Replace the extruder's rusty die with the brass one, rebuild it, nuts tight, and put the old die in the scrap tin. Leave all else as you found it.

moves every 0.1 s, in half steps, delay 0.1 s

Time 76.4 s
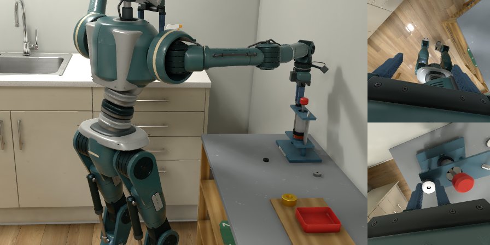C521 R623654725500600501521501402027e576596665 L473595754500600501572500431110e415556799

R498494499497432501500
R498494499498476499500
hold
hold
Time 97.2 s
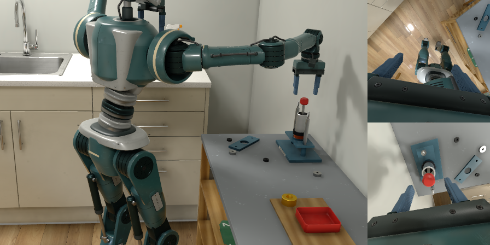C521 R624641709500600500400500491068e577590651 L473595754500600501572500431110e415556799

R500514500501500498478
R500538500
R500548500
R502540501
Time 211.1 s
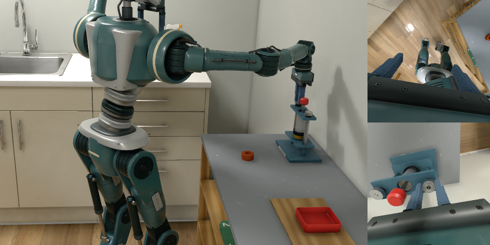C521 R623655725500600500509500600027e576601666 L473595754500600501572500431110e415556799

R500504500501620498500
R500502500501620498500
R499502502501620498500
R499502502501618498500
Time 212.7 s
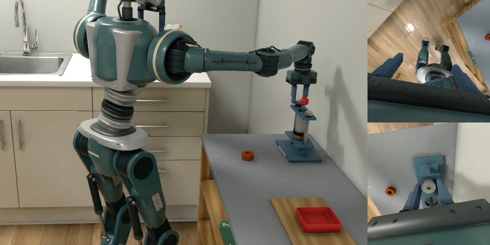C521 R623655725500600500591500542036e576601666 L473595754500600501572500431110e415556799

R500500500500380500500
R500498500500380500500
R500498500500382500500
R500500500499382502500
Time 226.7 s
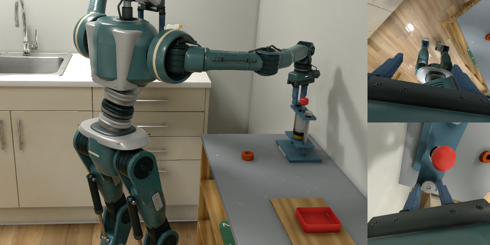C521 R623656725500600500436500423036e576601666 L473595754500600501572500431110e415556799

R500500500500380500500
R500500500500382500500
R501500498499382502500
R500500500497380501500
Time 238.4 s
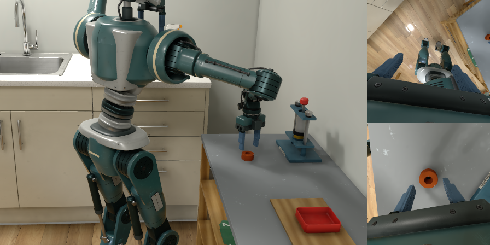C521 R572691691501600500583500555062e569608621 L473595754500600501572500431110e415556799

hold
hold
R498522499
R498544499
R500544500501500503500
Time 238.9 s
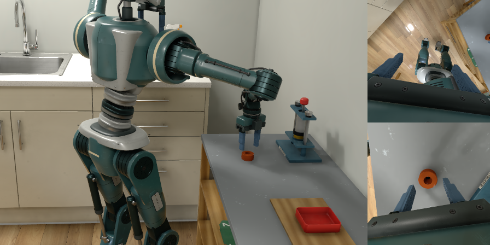C521 R571694691501600500583500555062e569610622 L473595754500600501572500431110e415556799

R500530500
R500516500
hold
hold
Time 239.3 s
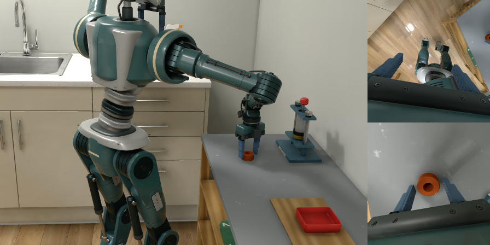C521 R571700691499600500583500555062e570612623 L473595754500600501572500431110e415556799

hold
R500500500500500500460
R500500500500500500460
R500500500500500500460
R500500500500500500460
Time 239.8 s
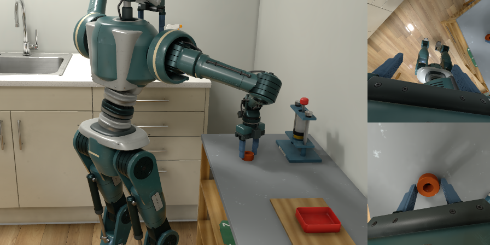C521 R571700691499600500583500555048e570612623 L473595754500600501572500431110e415556799

R500500500500500500490
R500500500500500500490
R500494500500500500490
R500482500
R506474487
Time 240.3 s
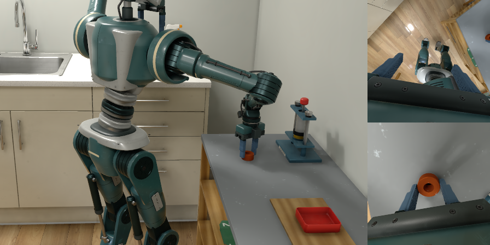C521 R571699691499600500583500555048e570611623 L473595754500600501572500431110e415556799

R511478462
R521480433
R529482410
R531484397
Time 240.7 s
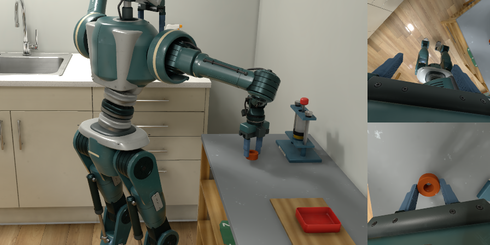C521 R576694678500600500583500555048e564605611 L473595754500600501572500431110e415556799

R532486396
R533486394
R533488394498500499500
R533488394
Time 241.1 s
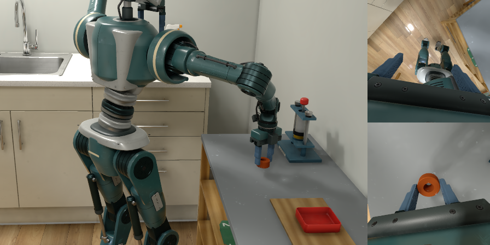C521 R583692654500600500583500555048e554597598 L473595754500600501572500431110e415556799

R533488394e453474458
R533488394
R532488396
R532490393
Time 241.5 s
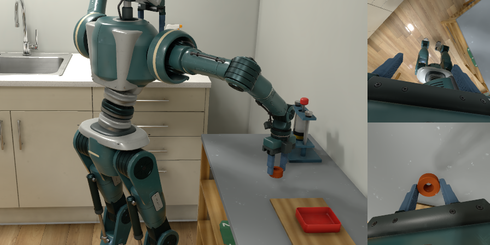C521 R590690631500600500583500555048e545591590 L473595754500600501572500431110e415556799

R533490394
R533488394
R533488394e481498489
R532488396e489510491
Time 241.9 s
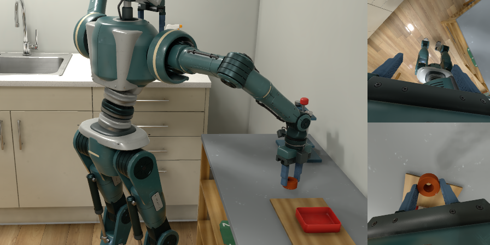C521 R598688608500600500583500555048e540589588 L473595754500600501572500431110e415556799

R531488395
R532490396
R533490394
R530490404
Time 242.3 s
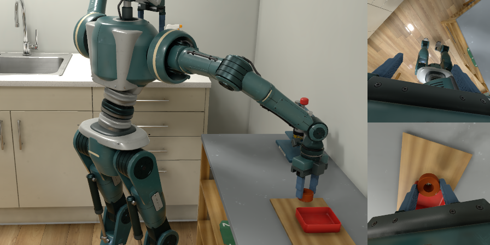C521 R605686585500600501583500555048e541592588 L473595754500600501572500431110e415556799

R524490421
R518492448
R509496477
R500498496497500501500
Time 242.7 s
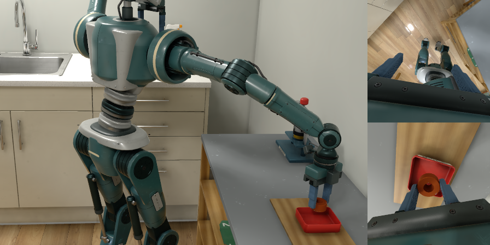C521 R609685573500600501583499555048e544594590 L473595754500600501572500431110e415556799

R499498502
hold
R502508501
R504524505
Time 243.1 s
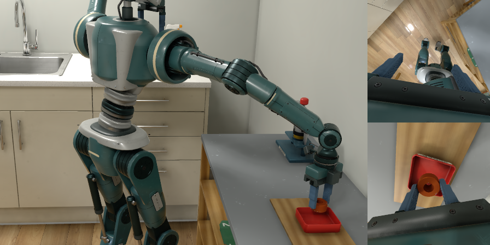C521 R609686573500600500583500555048e545594591 L473595754500600501572500431110e415556799

R504536505
R502542504
R500540500
R500532500
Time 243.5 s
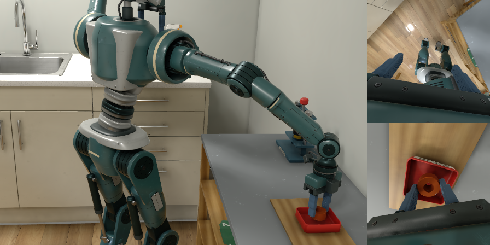C521 R609695574500600500583500555048e550598595 L473595754500600501572500431110e415556799

R500520500
hold
R499500497
hold
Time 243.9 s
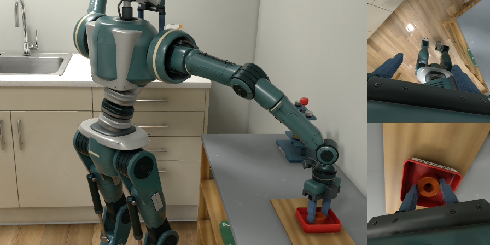C521 R609697574500600500583500555048e552599596 L473595754500600501572500431110e415556799

hold
R500502500500500500512
hold
hold
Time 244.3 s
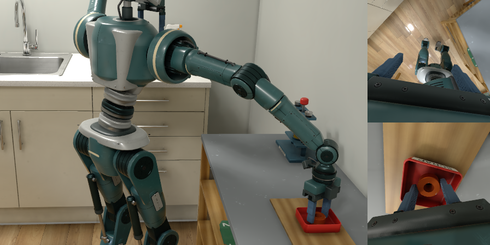C521 R609698574500600500583500555059e552599596 L473595754500600501572500431110e415556799

hold
R500496500
R500492500
R500484500
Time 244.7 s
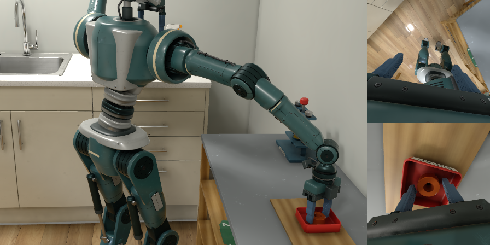C521 R609697574500600500583500555060e552598596 L473595754500600501572500431110e415556799

R500474500
R493462503
R485448510
R476436516e445472460
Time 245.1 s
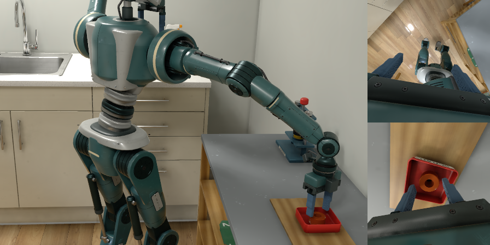C521 R608689575500600500583500555060e545594591 L473595754500600501572501431110e415556799

R467430524
R462430528
R456432530
R459440529
